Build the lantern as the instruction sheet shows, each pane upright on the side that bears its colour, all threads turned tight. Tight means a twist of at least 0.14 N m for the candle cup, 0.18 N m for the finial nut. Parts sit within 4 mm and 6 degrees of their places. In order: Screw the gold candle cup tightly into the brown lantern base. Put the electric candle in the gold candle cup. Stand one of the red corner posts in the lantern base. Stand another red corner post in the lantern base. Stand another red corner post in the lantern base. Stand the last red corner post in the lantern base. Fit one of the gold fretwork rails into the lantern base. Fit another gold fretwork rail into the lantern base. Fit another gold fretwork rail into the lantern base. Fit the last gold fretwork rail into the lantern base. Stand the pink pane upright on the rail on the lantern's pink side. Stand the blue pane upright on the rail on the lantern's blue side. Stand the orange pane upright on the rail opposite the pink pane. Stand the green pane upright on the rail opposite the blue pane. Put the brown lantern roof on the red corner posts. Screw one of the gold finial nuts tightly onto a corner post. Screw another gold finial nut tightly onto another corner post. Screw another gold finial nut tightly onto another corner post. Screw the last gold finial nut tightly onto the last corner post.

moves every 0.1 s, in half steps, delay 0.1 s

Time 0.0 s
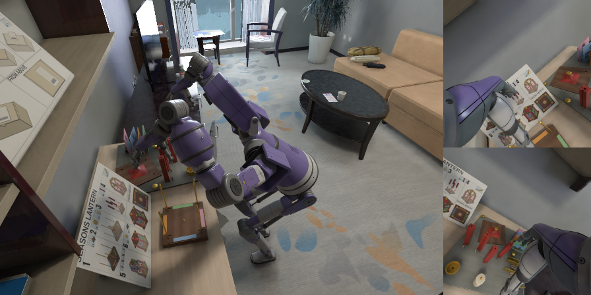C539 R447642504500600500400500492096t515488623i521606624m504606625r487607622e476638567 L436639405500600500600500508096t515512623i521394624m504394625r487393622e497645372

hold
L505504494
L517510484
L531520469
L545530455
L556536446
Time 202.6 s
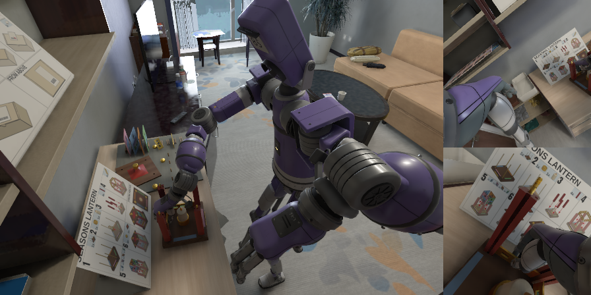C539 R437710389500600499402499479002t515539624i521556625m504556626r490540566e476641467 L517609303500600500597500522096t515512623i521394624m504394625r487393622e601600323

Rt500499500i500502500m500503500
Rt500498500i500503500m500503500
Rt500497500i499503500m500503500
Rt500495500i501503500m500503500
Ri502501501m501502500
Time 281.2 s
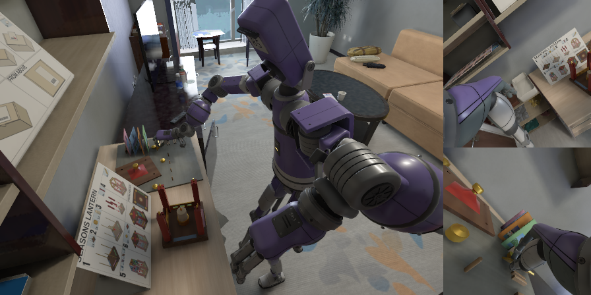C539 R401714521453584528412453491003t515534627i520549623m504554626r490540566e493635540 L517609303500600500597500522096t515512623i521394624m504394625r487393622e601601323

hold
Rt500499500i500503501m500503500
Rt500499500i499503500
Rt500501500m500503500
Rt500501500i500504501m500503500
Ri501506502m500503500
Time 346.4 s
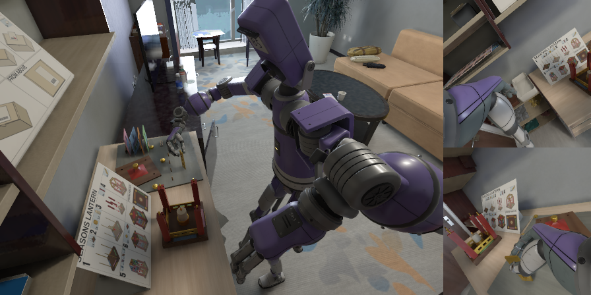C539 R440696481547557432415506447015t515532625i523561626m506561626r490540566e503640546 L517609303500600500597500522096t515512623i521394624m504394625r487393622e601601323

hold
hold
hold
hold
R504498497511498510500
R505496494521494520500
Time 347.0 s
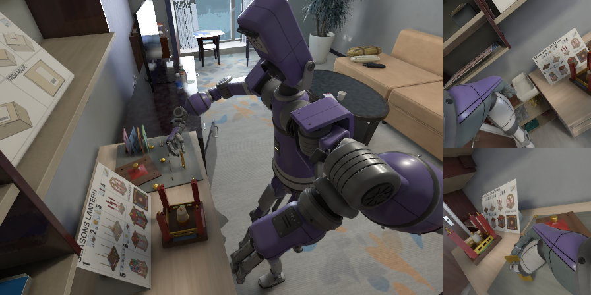C539 R440696481546558433415506447014t515533625i523561626m506561626r490540566e503640546 L517609303500600500597500522096t515512623i521394624m504394625r487393622e601601323

R506494492526492524500
R505496494524494523500
R504496496525494522500
R503496495527496522500
R503496495525496522500
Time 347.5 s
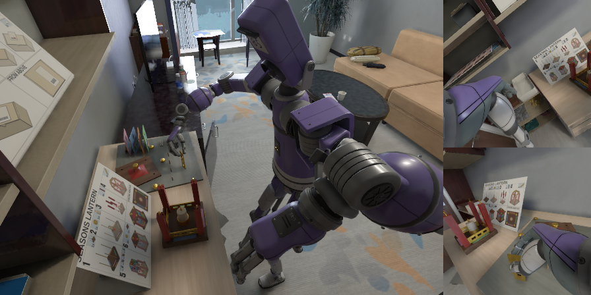C539 R441696480535580451418502443014t515533625i523561626m506561626r490540566e505633550 L517609303500600500597500522096t515512623i521394624m504394625r487393622e601601323

R504496496526498520500
R504498496526498520500
R502498496528500521500
R503498495528500521500
R503496495527500518500
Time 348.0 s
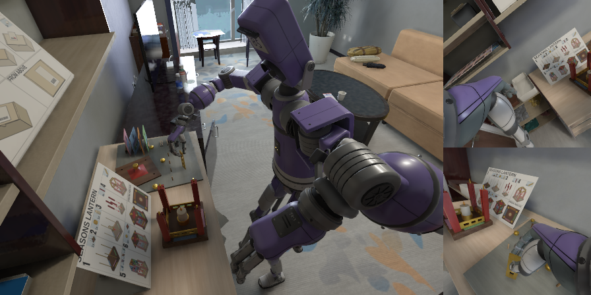C539 R441696479519594473418500442014t515533625i523561626m506561626r490540566e506628552 L517609303500600500597500522096t515512623i521394624m504394625r487393622e601601323

R504498496527500518500
R502500496529500519500
R503500495528500521500
R503500495528500521500
R504500496528500521500
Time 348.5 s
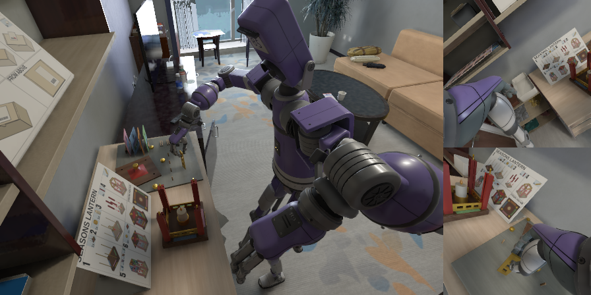C539 R442695479502600497418500442014t515533625i523561626m506561626r490540566e505628551 L517609303500600500597500522096t515512623i521394624m504394625r487393622e601601323

R504500496529500519500e486506488
R503502495527500518500
R500502496528498521500
R503504495529498519500
R504500496529500519500
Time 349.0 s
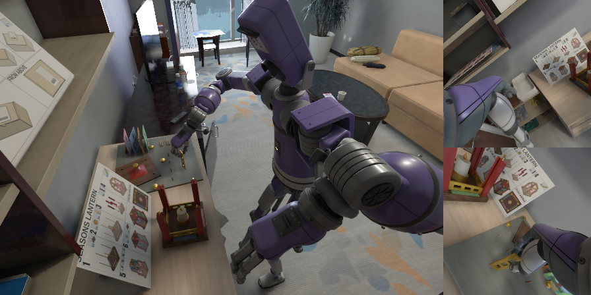C539 R442696479485596522419500442014t515533625i523561626m506561626r490540566e501632548 L517609303500600500597500522096t515512623i521394624m504394625r487393622e601601323

R505502494526500520500
R506504492526500520500
R506504492529500519500
R504502493529500519500
R504504493529500519500
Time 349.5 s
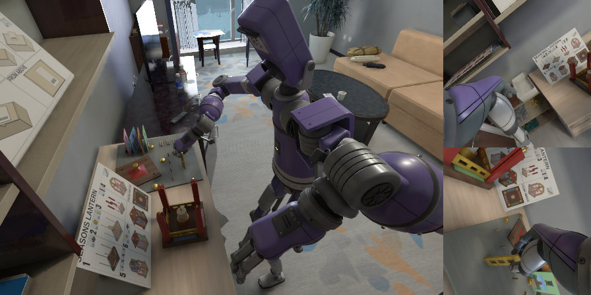C539 R443696478469584544419500442014t515533625i523561626m506561626r490540566e497639541 L517609303500600500597500522096t515512623i521394624m504394625r487393622e601601323

R505504494529500519500
R505506494529500519500
R505504494526500520500e483522467
R503502495516500513500
hold
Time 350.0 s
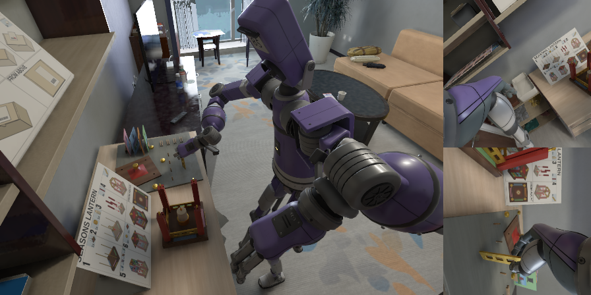C539 R443696477456565562419500442014t515533625i523561626m506561626r490540566e493645533 L517609303500600500597500522096t515512623i521394624m504394625r487393622e601601323

hold
hold
hold
Rt500506500i498497500m499497501
Ri498495499m499497500
Rm499497500
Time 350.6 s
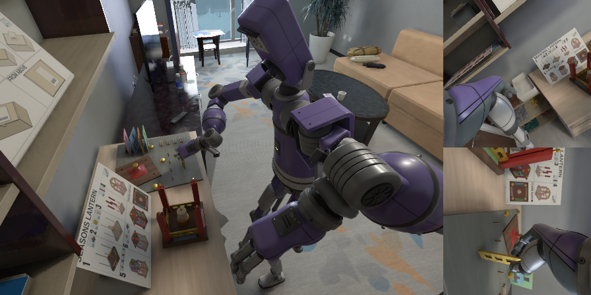C539 R443696477456564563418500442008t515536625i522559626m506559626r490540566e493645533 L517609303500600500597500522096t515512623i521394624m504394625r487393622e601601323

Ri499494498m499496499
Ri500495498m499496499
Ri500495498
Rt500502499i500495499
Rt500502499m499498500
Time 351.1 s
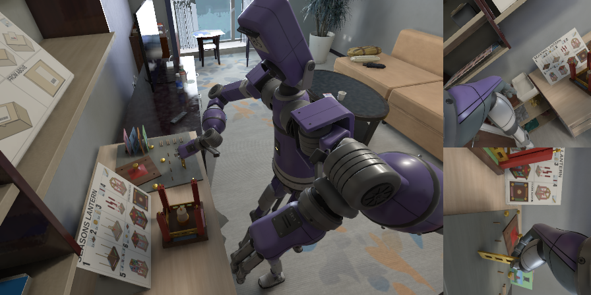C539 R443696477456564563418500442002t515537625i521553624m504555625r490540566e493645533 L517609303500600500597500522096t515512623i521394624m504394625r487393622e601601323

Rm499497500
Rt500504499i499494498
Rt500506498
Rt500509497
R500498500
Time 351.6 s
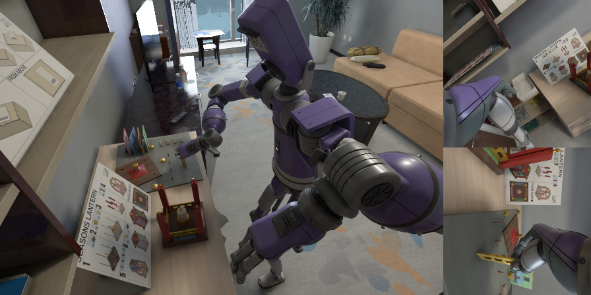C539 R443696477456564563418500442001t514536625i521551624m503554626r490540566e493645533 L517609303500600500597500522096t515512623i521394624m504394625r487393622e601601323

R500490500
R500482500496500498500t500504499i500500499m501501499
R497484501492500494500t500506499m501502500
R496490503487502489500t501507499m501503500
R496496503481502484500t501507499i500496498m501501499
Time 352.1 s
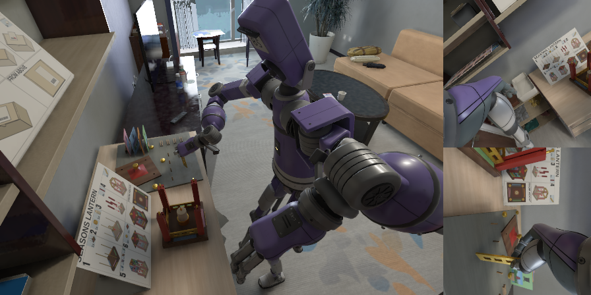C539 R443693477459569559418501442002t514538625i521553624m504557626r490540566e493643535 L517609303500600500597500522096t515512623i521394624m504394625r487393622e601601323

R495498502477502479500t501508498i500494498m500498499
R494498504475502478500m500495498
R494500504473502478500
R492500503471502477500
R492500503470502476500
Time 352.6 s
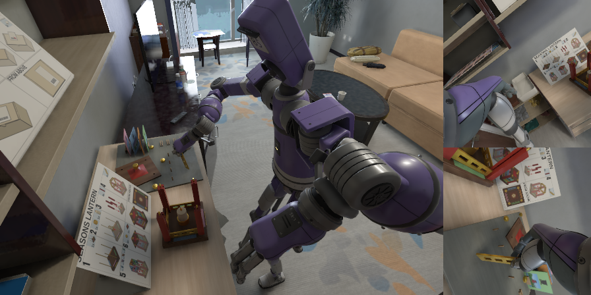C539 R442694477475587542418504443000t514539625i521553624m504556625r490540566e496637542 L517609303500600500597500522096t515512623i521394624m504394625r487393622e601601323

R494500504471502477500
R494500504471504478500
R493502505471504478500
R493504505471504477500
R494508504471504477500
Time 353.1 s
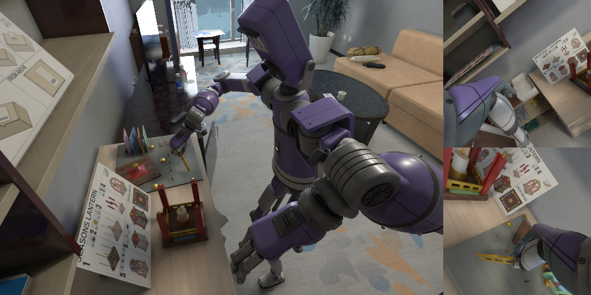C539 R441695477496598517417506445000t514539625i521553624m504555625r490540566e500632547 L517609303500600500597500522096t515512623i521394624m504394625r487393622e601601323

R492512503471504477500
R493516505471504478500
R493518505471504478500
R493520505471504478500
R494522504470504476500e496502498
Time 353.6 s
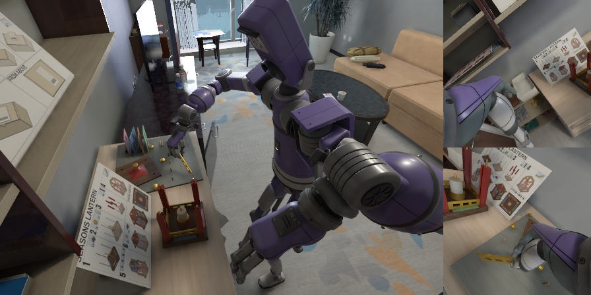C539 R440699477517598491417509446000t514539625i521553624m504555625r490540566e501632548 L517609303500600500597500522096t515512623i521394624m504394625r487393622e601601323

R494522504471506477500
R494524504471506478500
R494524504471506478500
R494524504471506478500
R495522502472506479500
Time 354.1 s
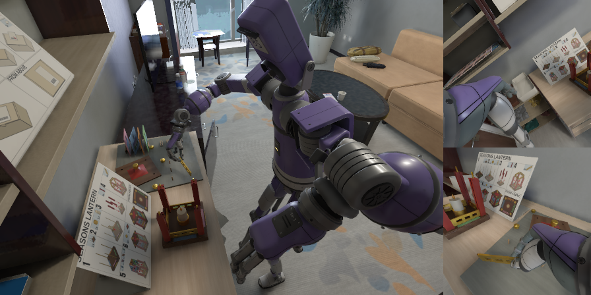C539 R439705477534587464416512447000t514539625i521553624m504555625r490540566e501636546 L517609303500600500597500522096t515512623i521394624m504394625r487393622e601601323

R497522501475504483500
R497528501480504486500
R499534502487504489500
R499532502494502495500
R500524500
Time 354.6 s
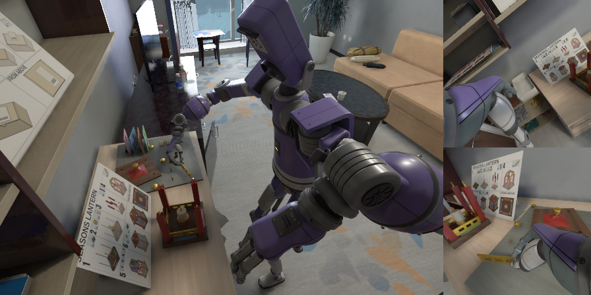C539 R438712477542576451416513448000t514539625i521553624m504555625r490540566e500644542 L517609303500600500597500522096t515512623i521394624m504394625r487393622e601601323

R501516498
R500506500500500500500
hold
hold
hold
R499502502496500498500
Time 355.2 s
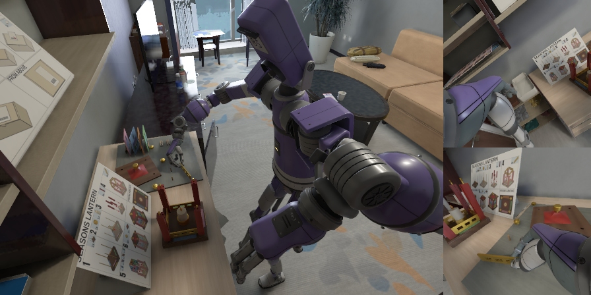C539 R438713477542576451416513448000t514539625i521553624m504555625r490540566e500645541 L517609303500600500597500522096t515512623i521394624m504394625r487393622e601601323

R499504502496500496500
R499508502494500495500
R497508501493500496500
R499510502495500497500
R500508500
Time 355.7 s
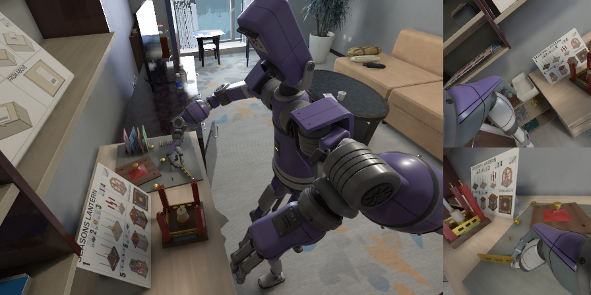C539 R438715477545572447416513447000t514539625i521553624m504555625r490540566e499648538 L517609303500600500597500522096t515512623i521394624m504394625r487393622e601601323

R500506500
hold
hold
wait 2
Rt500501499i500498499m500499500
Rt500501500i500500501m500499500
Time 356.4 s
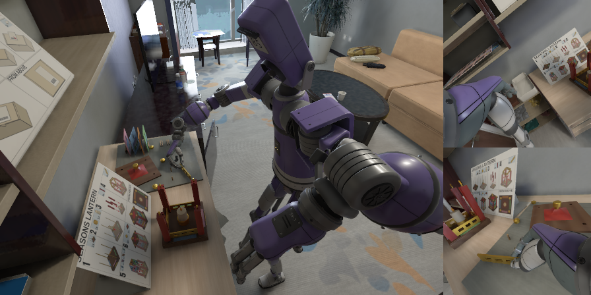C539 R438716477545571446416513447000t515538625i521552624m504555625r490540566e499648538 L517609303500600500597500522096t515512623i521394624m504394625r487393622e601601323

Rt500499500i500501500m500501500
Rt500499500i500502500m500502500
Rt500498500i500503500m500503500
Rt500497500i500503500m500503500
Rt500494499i500507500m500506500
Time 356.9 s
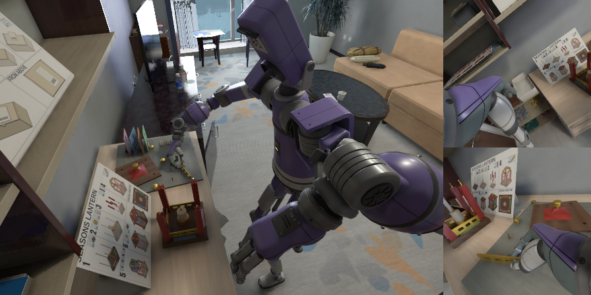C539 R438716477545572447416513447006t514536625i522555624m504557625r490540566e499648538 L517609303500600500597500522096t515512623i521394624m504394625r487393622e601601323

Ri501506501m501504500
Rt501497499i502505501
Rm502501500
hold
hold
hold
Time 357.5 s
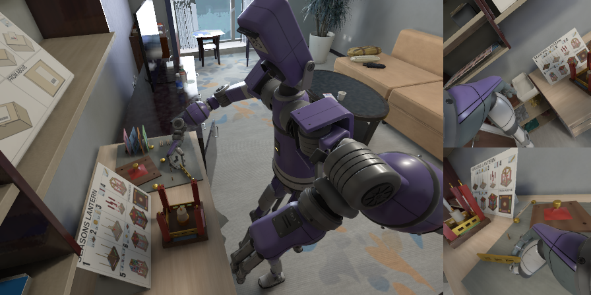C539 R438716477545572447416513447016t515531624i524562625m506562625r490540566e499648538 L517609303500600500597500522096t515512623i521394624m504394625r487393622e601601323

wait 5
R500488500
R500474500
R500462500502500501500
R502460496505498503500
R506468492509498509500e503466521
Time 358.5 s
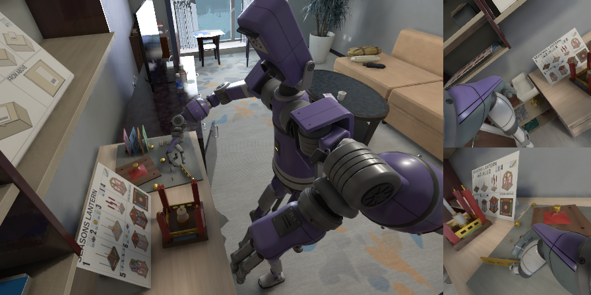C539 R438709477545573448416513447016t515531624i524562625m506562625r490540566e500644541 L517609303500600500597500522096t515512623i521394624m504394625r487393622e601601323

R509482487515496514500
R513490484521494520500
R514496480525494522500
R514498480526496524500
R514498480526494524500
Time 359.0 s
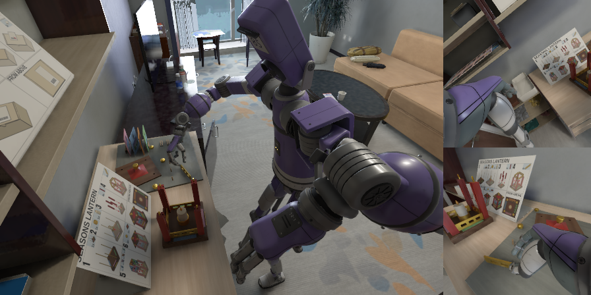C539 R441707473532588465417509446016t515531624i524562625m506562625r490540566e500637546 L517609303500600500597500522096t515512623i521394624m504394625r487393622e601601323

R516498481524494523500
R517498479526496524500
R517498479525496526500
R514498480525496526500
R513500484522498522500
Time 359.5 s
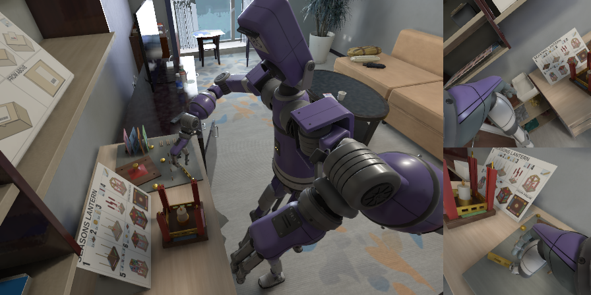C539 R445707469512598487418503443016t515531624i524562625m506562625r490540566e500635546 L517609303500600500597500522096t515512623i521394624m504394625r487393622e601601323

R510500485521498520500
R508500488517498515500
R506500492511498510500
R502500496504500504500
R501500498501500503500
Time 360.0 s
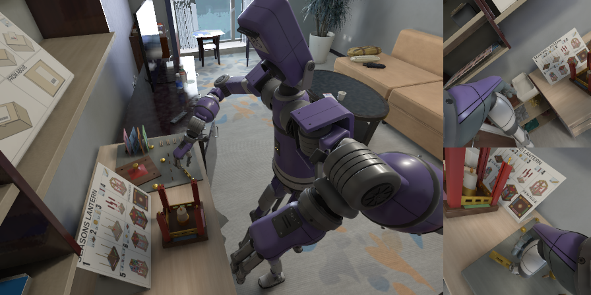C539 R446707467501600500418500443016t515531624i524562625m506562625r490540566e500637545 L517609303500600500597500522096t515512623i521394624m504394625r487393622e601601323

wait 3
Rt500502500m500499500
Rt500506499i500497499m500497499r500500499
Rt500501500i500499500m500499500r500500499
Rt500505498i500497499m500498499
Rt500498501i500501501m500501501r500500501
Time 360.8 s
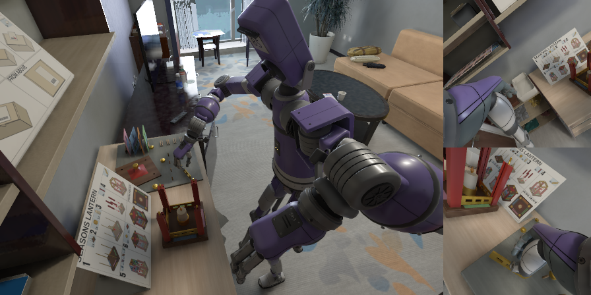C539 R446707467500600500418500443013t515533624i524561625m507561625r490540566e500638545 L517609303500600500597500522096t515512623i521394624m504394625r487393622e601601323

Rr500500501
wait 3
R498508499
R498518499
R501526498
R501528498
R500526500
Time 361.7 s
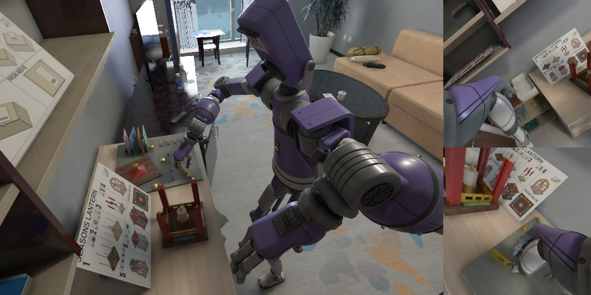C539 R446711466500600500418500443014t515532625i524561626m507561626r490540566e500640544 L517609303500600500597500522096t515512623i521394624m504394625r487393622e601601323

R500520500
R500510500
hold
hold
R500500500t500505500i499498500m499497500
Ri498497499
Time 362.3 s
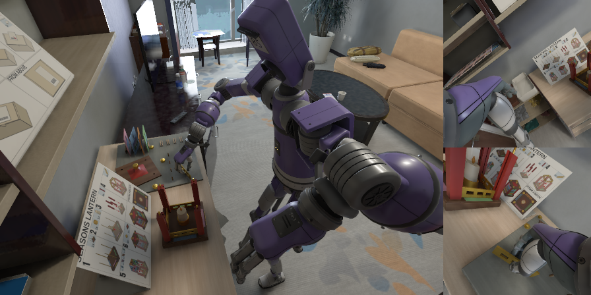C539 R446714466500600500418500443014t515532625i524561626m506561626r490540566e500641543 L517609303500600500597500522096t515512623i521394624m504394625r487393622e601601323

Rt500505499i498496499
Rt501506499i499496499m499497500
hold
Ri499497499m499497500
Rt500503500i499496499m499497500
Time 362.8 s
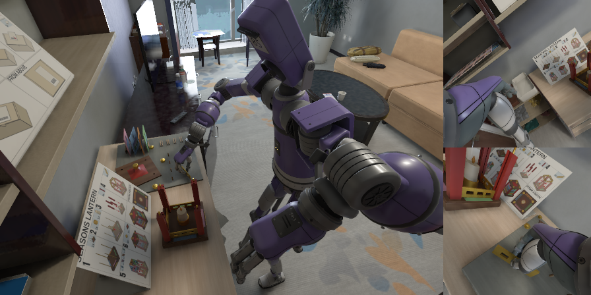C539 R446714466500600500418500443002t516540624i522557625m505557626r490540566e500641543 L517609303500600500597500522096t515512623i521394624m504394625r487393622e601601323

Rt500505499m499497499
Rt500506498m499496499
Rt500507498i500496499m500496498
Rt499506498i500495498m500495498
hold
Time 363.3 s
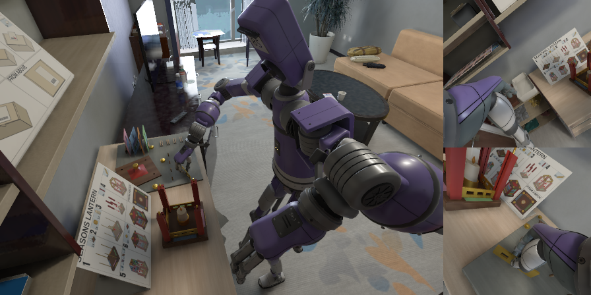C539 R446714466500600500418500443000t515540624i521555625m503555626r490540566e500641543 L517609303500600500597500522096t515512623i521394624m504394625r487393622e601601323

R500498500
R500488500
R500474500
R500470500
R500474500
